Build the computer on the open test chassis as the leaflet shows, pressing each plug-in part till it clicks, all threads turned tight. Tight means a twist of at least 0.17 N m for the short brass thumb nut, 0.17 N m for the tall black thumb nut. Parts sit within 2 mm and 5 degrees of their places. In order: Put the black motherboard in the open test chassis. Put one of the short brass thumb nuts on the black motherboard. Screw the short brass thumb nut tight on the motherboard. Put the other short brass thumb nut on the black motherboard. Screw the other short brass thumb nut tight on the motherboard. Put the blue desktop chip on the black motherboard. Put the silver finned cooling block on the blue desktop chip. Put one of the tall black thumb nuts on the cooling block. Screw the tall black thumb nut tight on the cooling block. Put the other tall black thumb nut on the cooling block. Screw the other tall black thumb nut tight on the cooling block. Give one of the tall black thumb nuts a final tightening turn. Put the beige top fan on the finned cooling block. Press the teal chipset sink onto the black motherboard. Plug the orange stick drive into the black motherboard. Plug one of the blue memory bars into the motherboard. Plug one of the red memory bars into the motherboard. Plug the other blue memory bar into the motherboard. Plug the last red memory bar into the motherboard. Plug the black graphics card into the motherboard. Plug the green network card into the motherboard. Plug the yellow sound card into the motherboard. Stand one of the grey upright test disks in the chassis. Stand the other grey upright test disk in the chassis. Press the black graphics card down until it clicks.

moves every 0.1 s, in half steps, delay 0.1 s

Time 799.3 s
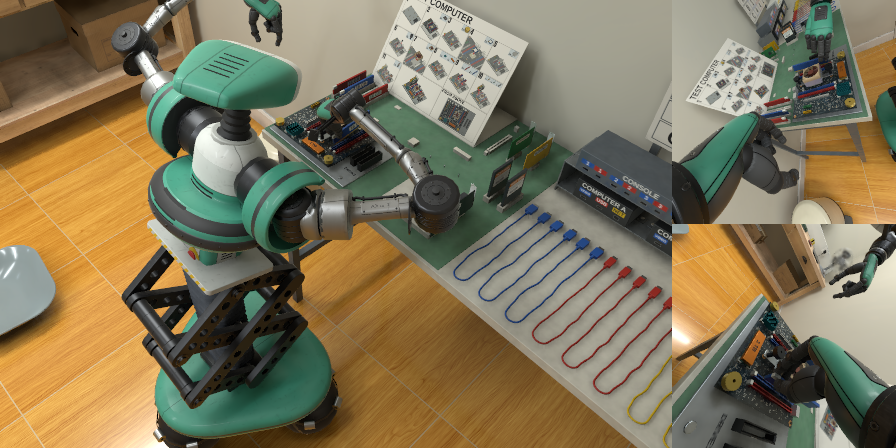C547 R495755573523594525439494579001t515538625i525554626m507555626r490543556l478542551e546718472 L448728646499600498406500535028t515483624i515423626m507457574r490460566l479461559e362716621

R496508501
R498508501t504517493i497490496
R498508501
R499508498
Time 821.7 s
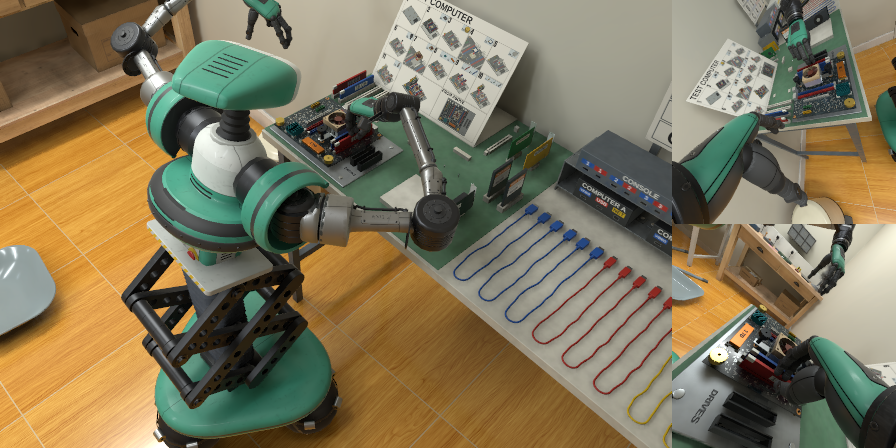C547 R508756576486598516437478574005t515537625i524557625m506556625r490540566l478539559e547729471 L448728646499600498406500535096t515512623i524395624m506394625r490460566l479461559e362716621

R501516502 L503490501t500495501i500503501m500501500
R501506502m501505504 L505480502t500489501i500509501m500507500
R501496502 L521474499500506500500t500485501i500514501m500512500
R502486499 L541482491501512497500t500487500i500512500m500512500
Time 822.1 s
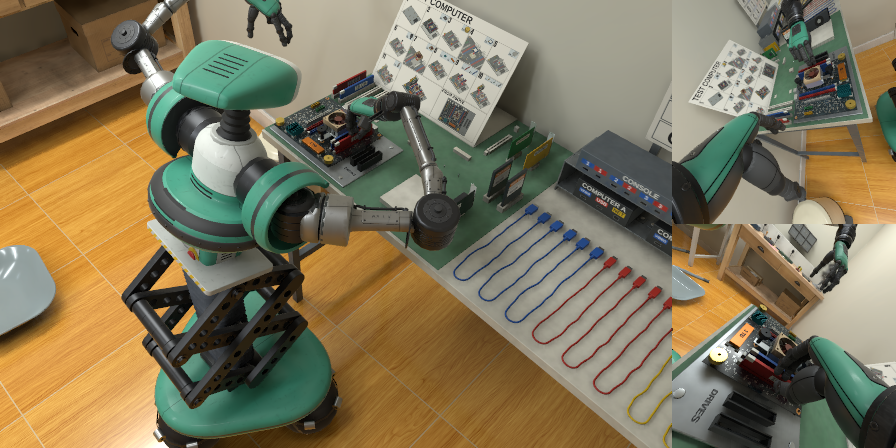C547 R509755576486598515436480574006t515537625i524558626m507557626r490540566l478539559e547729471 L449725646499600498407500536084t515502624i523404626m506400625r490460566l479461559e363712621

R507468491498502501500i500499500m500505502 L572508481503520497500t500488500i500510499m500512500
R518452478497506499500m499499498 L595538475503526497500t500487500i500511500m500512500
R538452454495512498500m499496497 L611556471504530494500t500485500i500512500m500512500
R559464429492518497500e490478427 L617562469504532494500t500487500i500512500m500512500
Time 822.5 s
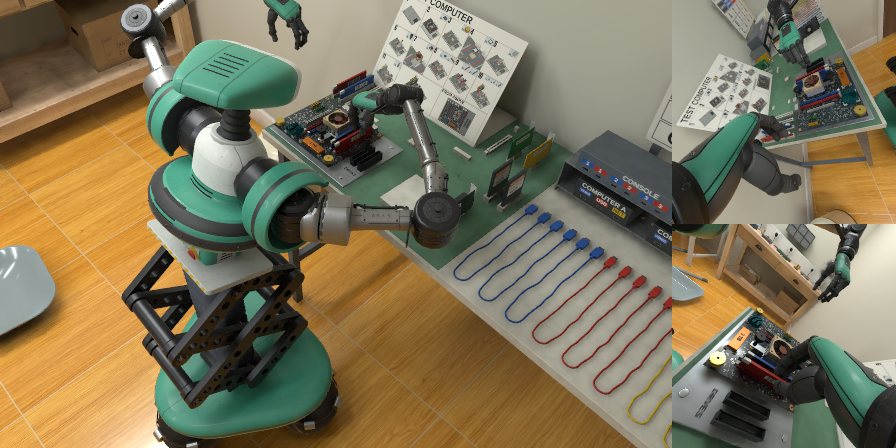C547 R514747569488598513441483579006t515537625i524557626m506558626r490540566l478539559e546726467 L470732641502600501416501554049t515483624i523420625m506417625r490460566l479461559e374701623

R572470413492524495500 L618562468503534492500t500490500i500512500m500512500
R576468407490524495500 L617560469503534492500t500491500i500512500m500512500
R576466407490524495500 L612560468503532492500t500491500i500512500m500512500e604502521
R576466407490524495500 L601558473502528493500t500496500i500505500m500511500e596526522
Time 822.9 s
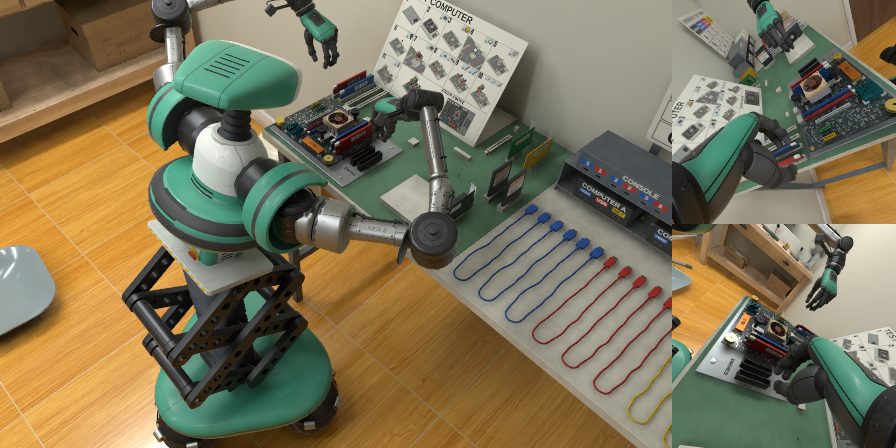C547 R530740550494599509455489589006t515537625i524557626m506557626r490540566l478539559e542723449 L494744634506600502431503572023t515472624i524435626m506433625r490460566l479461559e395697626

R576468407487526494500 L574560481500520494500t500497500i500504500m500505500e572540520
R576468407488526496500 L543560490500512496500t500498499m500501499e539536513
R573468410488524496500 L518548496t501487496i499508498m500504498r500500498l500500499
R571470416489522498500 L504530499t500499500i500502500m500501500r500500501l500499500
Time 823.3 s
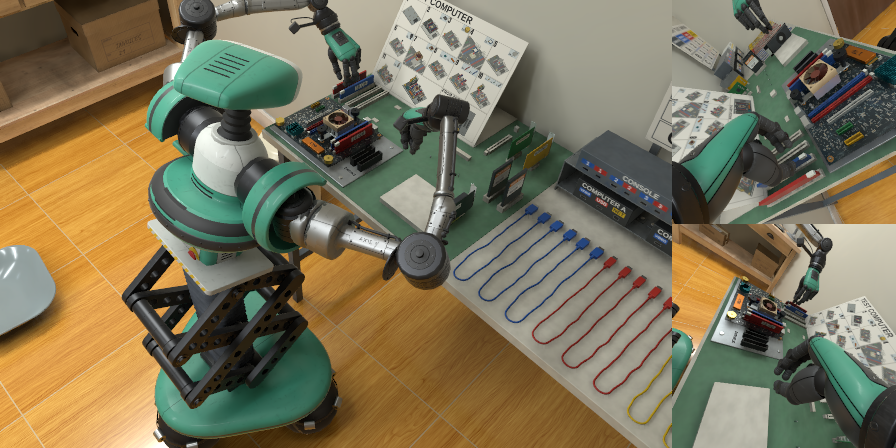C547 R546734531497600502471497596006t515537625i524557626m506557626r490540566l478539559e535722437 L502754632508600502436504577010t515465623i523441625m506438624r490460565l479461559e406703629

R561474428490518497500 L498516501t501490497i499505498m500506498r500500499l500500499
R547480444492514497500 Lt500505502i501497501m500499501r500500501l500500501
R533486462495510498500 L500502500
R519492478496506500500 Li501496501
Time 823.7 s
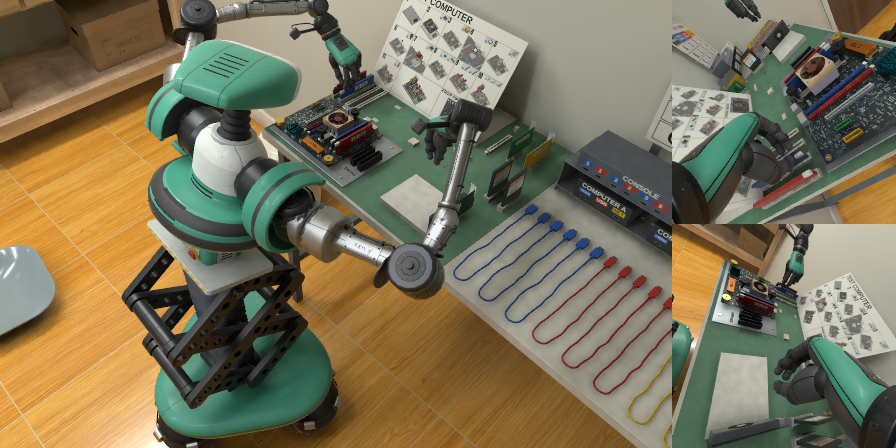C547 R555730521498600498480501598006t515537625i524557626m506557626r490540566l478539559e532722433 L502756632508600502436504577014t515467624i524439625m506438625r490460566l479461560e405704630

R509496490
R503500497
hold
hold
L498502501
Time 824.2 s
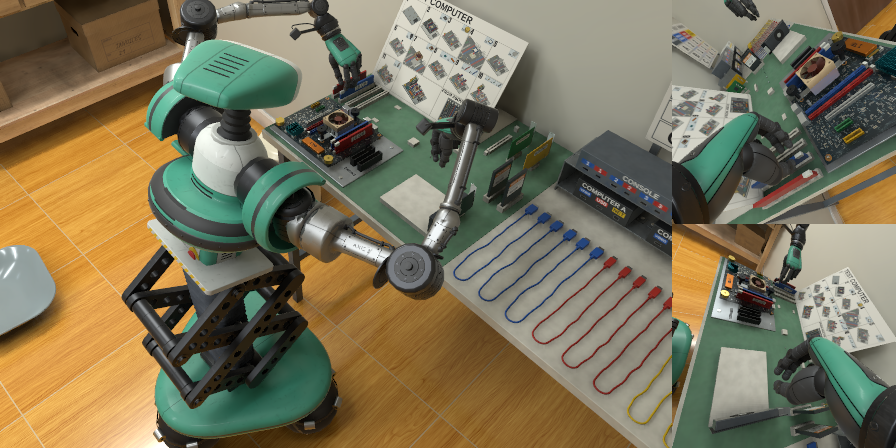C547 R555730520498600497481502598006t515537625i524557626m506557626r490540566l478539559e532722432 L502756632508600502436504577016t515469624i524438625m506438625r490460566l479461560e405704630

L498506501
L498514501500502500500
L498518501
L499520503
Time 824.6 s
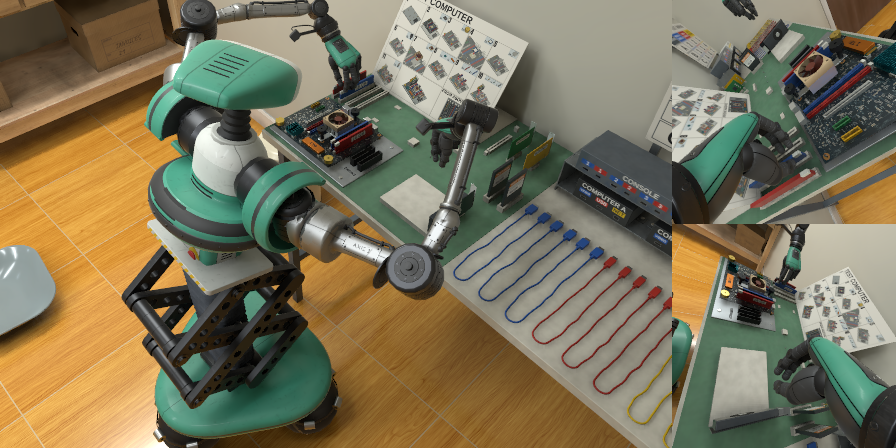C547 R555730520498600497481503598006t515537625i524557626m506557626r490540566l478539559e532722433 L501758632508600501437504577016t515469624i524438625m506438625r490460566l479461560e405705630

L498518501
L500514500
L499508498
L500504500
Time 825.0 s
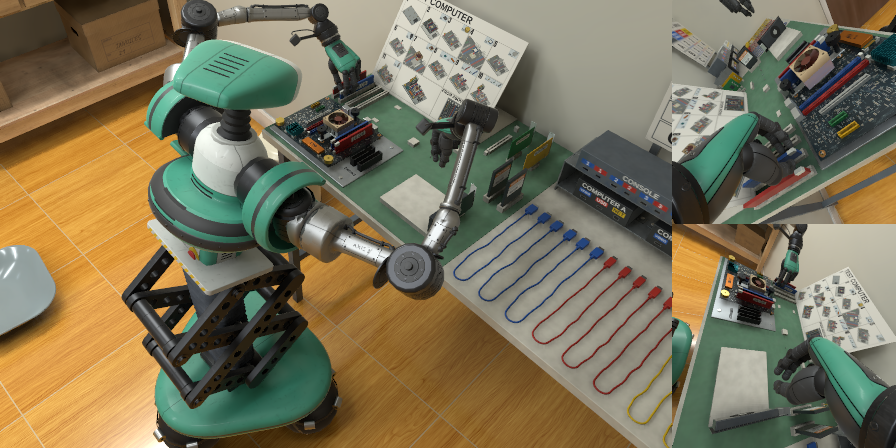C547 R555730520498600497481503598006t515537625i524557626m506557626r490540566l478539559e532722433 L501761632508600502437504577016t515469624i524438625m506438625r490460566l479461560e405706630

hold
L500500500t500497500i500502500m500502500
Lt500495500i500505500m500504500
Lt500495500m500504500
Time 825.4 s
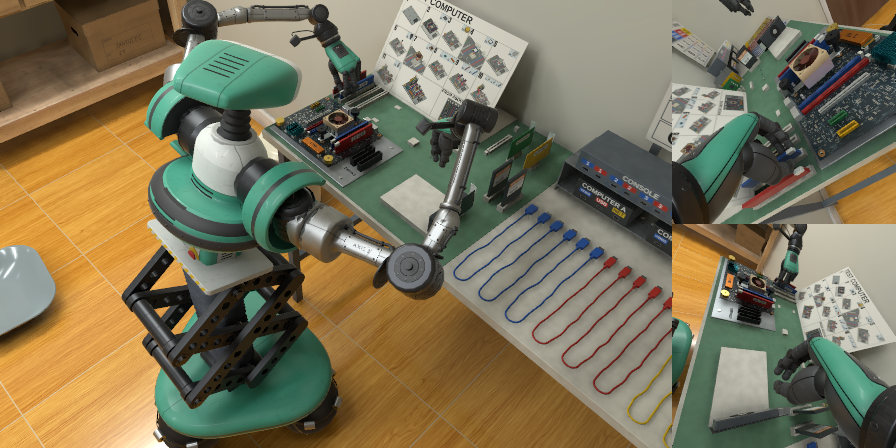C547 R555730520498600497481503598006t515537625i524557626m506557626r490540566l478539559e532722433 L501761632508600502437504577010t515465624i524441625m506440625r490460566l479461560e405706630

Lt500495500i500505500m500504500
Lt500496500i500505500m500504500
Lt500496500i500505500m500504500
Lt500501500i499500500m500505500
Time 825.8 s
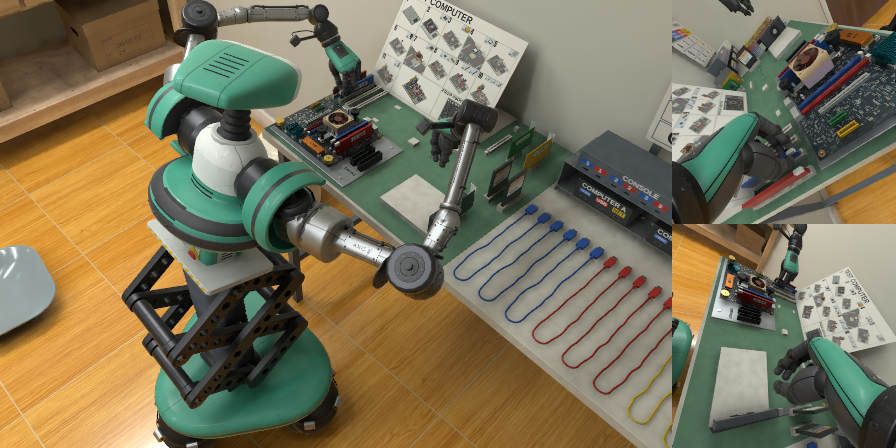C547 R555730520498600497481503598006t515537625i524557626m506557626r490540566l478539559e532722433 L501761632508600502437504577003t515463625i524444626m506444625r490460566l479461560e405706630

Lt500498499i499502499m501500500
Lt500491497i499505498m500502498r500500499l500500499
Lt501484494i499507497m500504497r500500497l501500497
R500498500 Lt502482494i498509497m499507497
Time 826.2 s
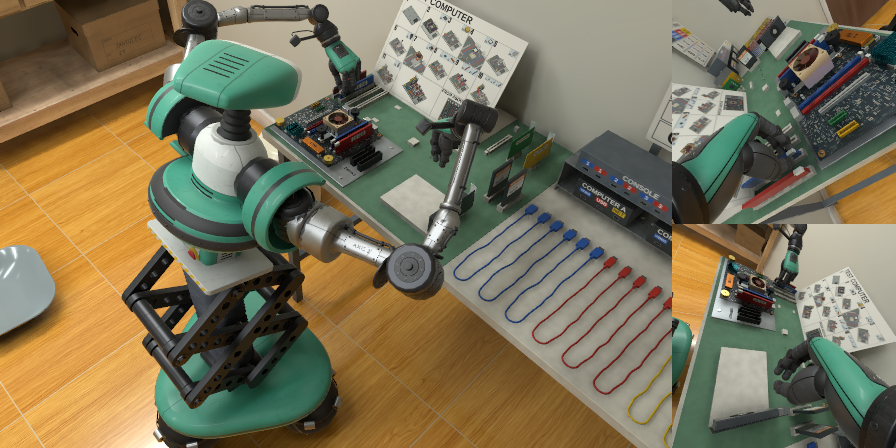C547 R555730520498600497481503598006t515537625i524557626m506557626r490540566l478539559e532722433 L501761632508600502437504577002t515462624i524445625m506445625r490460565l479461559e405706630

Lt502484494r500500497l501499497
Lr500500497l501500497
Lm500507496l500500498
Lr500500497l500500498
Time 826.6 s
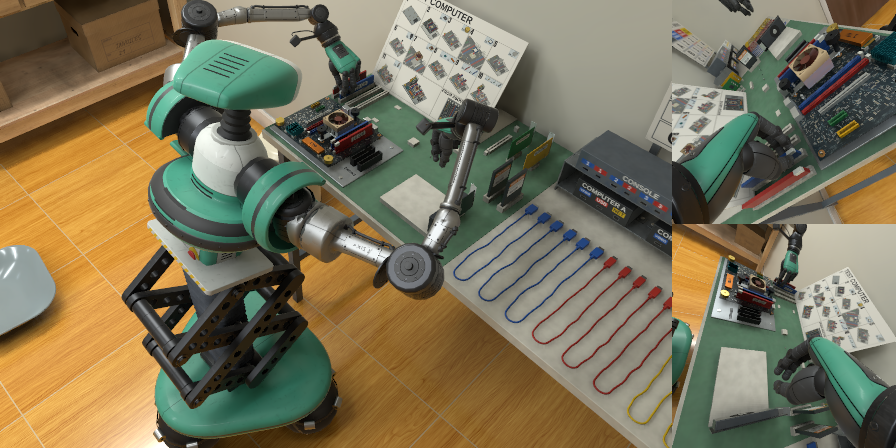C547 R555730520498600497481503598006t515537625i524557626m506557626r490540566l478539559e532722433 L501762632508600502437504577001t515461624i524445626m507445625r490460561l479461555e405706630

L500498500
L500488500m499506497r500499497l500499498
L499476496
L492462484502500499500
L481456467503498497500r500499498l500499498
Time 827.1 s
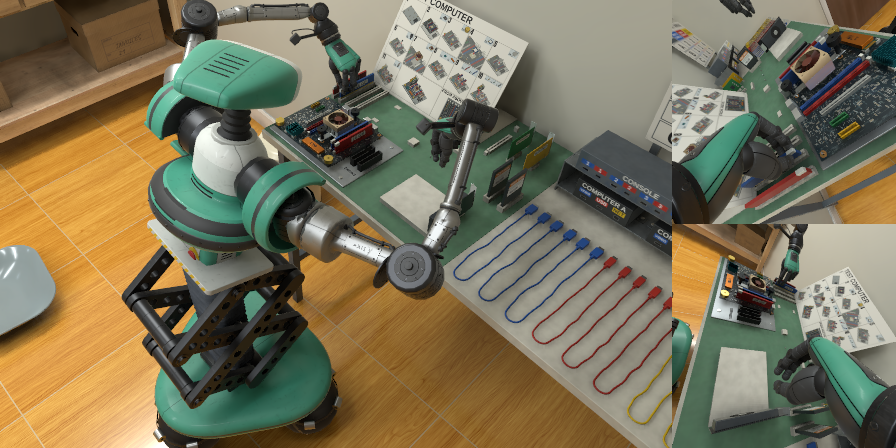C547 R555730520498600497481503598006t515537625i524557626m506557626r490540566l478539559e532722433 L501758632508600502437504577001t515461624i524445626m506445625r490459558l479460553e404704630

L467460435505496492500
L453472409507496489500
L445480393507496489500r499499499
L443484389507496489500
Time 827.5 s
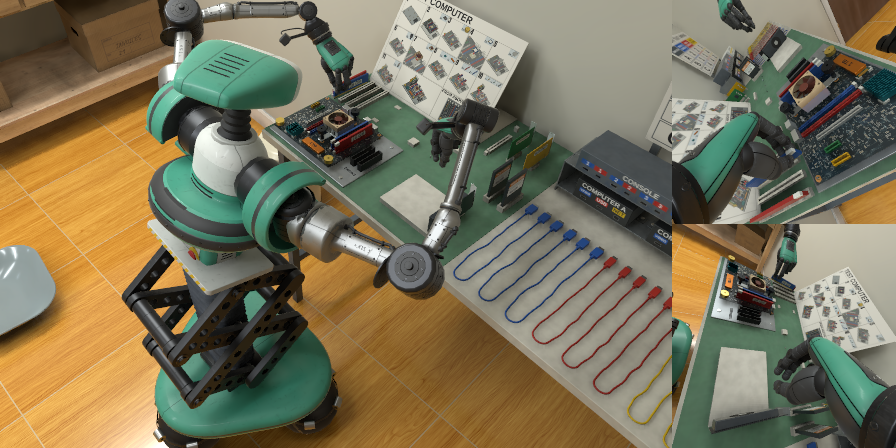C547 R555730520498600497481503598006t515537625i524557626m506557626r490540566l478539559e532722433 L494752617514599506435504576001t515461624i524445626m506445625r490458556l478459551e389702628

L444484391507496489500
L448486396507496489500
L457498416505496492500
L469514439502498495500
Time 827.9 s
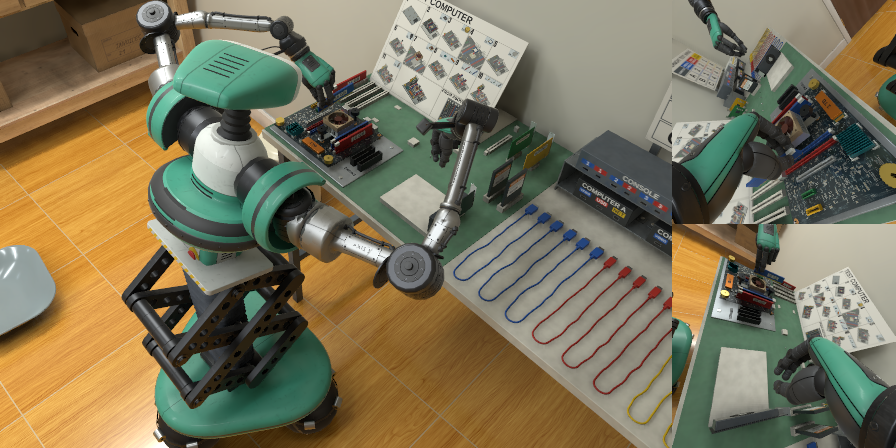C547 R555730520498600497481503598006t515537625i524557626m506557626r490540566l478539559e532722433 L483749596522597512433506574001t515461624i524445626m506445625r490458556l478459551e376705625

L484524468501500497500
L493524488
L499514498
hold
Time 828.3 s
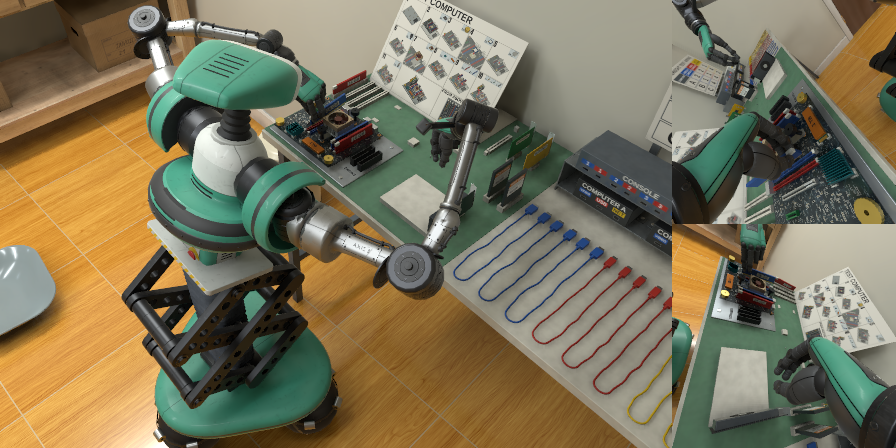C547 R555730520498600497481503598006t515537625i524557626m506557626r490540566l478539559e532722433 L480753590523596513433506574001t515461624i524445626m506445625r490458556l478459551e374707625

hold
L500500500
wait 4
L500502500502502499500
L498506501504504499500
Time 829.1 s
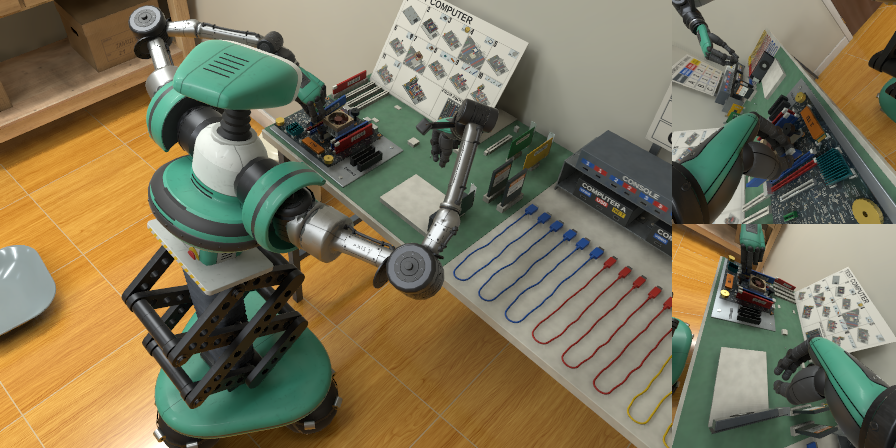C547 R555730520498600497481503598006t515537625i524557626m506557626r490540566l478539559e532722433 L480754590523596513433506574001t515461624i524445626m506445625r490458556l478459551e374706625

L497508499506504500500
L497508499506504500500
L499508498506504498500
L500508500504504499500
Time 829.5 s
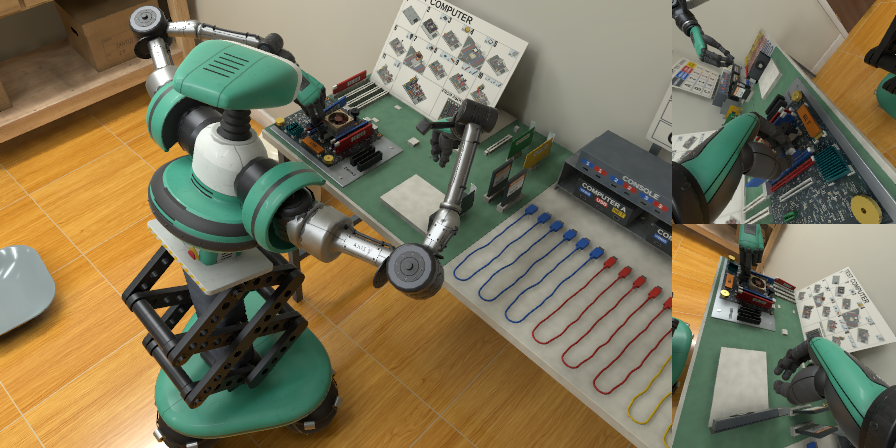C547 R555730520498600497481503598006t515537625i524557626m506557626r490540566l478539559e532722433 L480755590524596516435503576001t515461624i524445626m506445625r490458556l478459551e374707625

L500508500
L499506498
L497506497
L497504497
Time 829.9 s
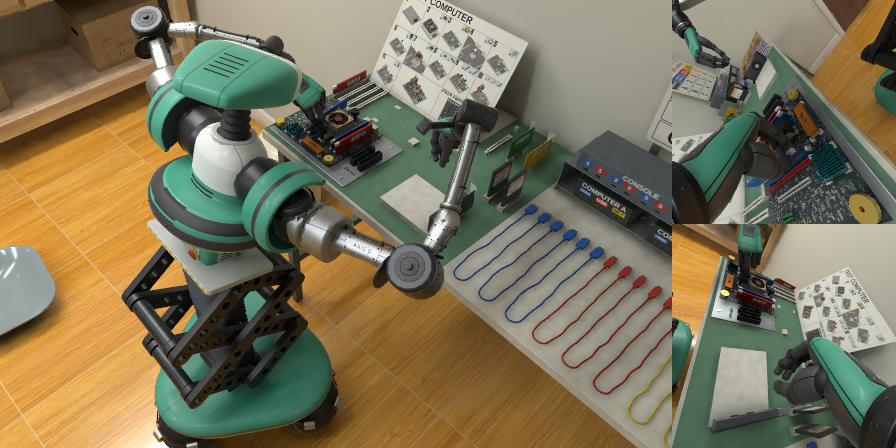C547 R555730520498600497481503598006t515537625i524557626m506557626r490540566l478539559e532722433 L480757590525595517436503577001t515461624i524445626m506445625r490458556l478459551e374707625

L495502498t502486495i498510496r500499500
L494502496
L494500496499500503500
hold
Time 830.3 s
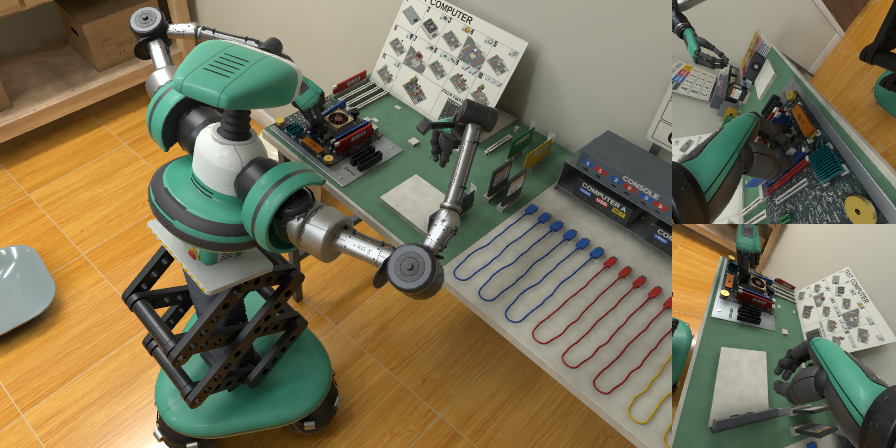C547 R555730520498600497481503598006t515537625i524557626m506557626r490540566l478539559e532722433 L479758589524596517436503577001t516461624i524445626m506445625r490457556l478459551e374707625

hold
hold
L500500500497500499500
L499502498494500500500
